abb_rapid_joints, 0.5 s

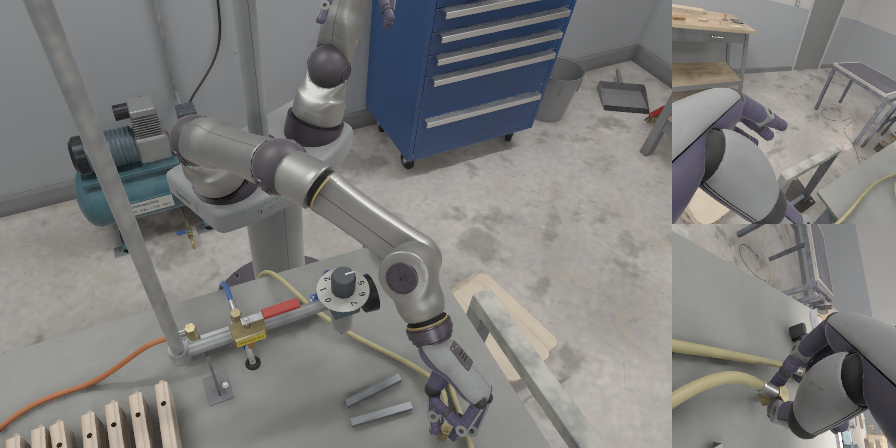R joints -3 59 45 -54 37 1, 799 -338 957, 17 -50 -85, 96 27 3, 0, tips 15 38 136, 24 64 138, 6 36 95, -11 28 78. L joints -78 -7 100 120 -90 -47, 253 42 1262, 55 -52 -66, -68 -74 2, 106, tips 17 12 136, 28 -115 137, 5 -116 138, -18 -116 134. Camera 891 -684 1754, -46 49 -74, 72 69 2
T_ROB_R: MoveAbsJ [-3.2,58.8,45.2,-53.7,37.0,1.1], vmax, fine, tool0;
T_ROB_R: g_MoveTo 0.0;
T_ROB_R: Set_thumb [15.3,38.3,136.3];
T_ROB_R: Set_index [23.6,64.2,137.9];
T_ROB_R: Set_middle [5.5,35.8,94.7];
T_ROB_R: Set_ring [-10.8,27.8,78.4];
T_ROB_L: MoveAbsJ [-78.1,-7.1,99.8,119.6,-90.5,-46.5], vmax, fine, tool0;
T_ROB_L: g_MoveTo 105.6;
T_ROB_L: Set_thumb [16.5,12.1,135.8];
T_ROB_L: Set_index [28.4,-114.9,137.3];
T_ROB_L: Set_middle [5.5,-115.6,137.8];
T_ROB_L: Set_ring [-17.6,-116.1,133.8];

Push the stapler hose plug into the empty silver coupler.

T_ROB_R: MoveAbsJ [-3.2,56.1,49.7,-58.0,34.3,6.0], vmax, fine, tool0;
T_ROB_R: Set_thumb [18.6,58.8,129.0];
T_ROB_R: Set_index [21.7,44.1,129.4];
T_ROB_R: Set_middle [5.5,33.5,88.7];
T_ROB_R: Set_ring [-10.9,26.9,72.0];
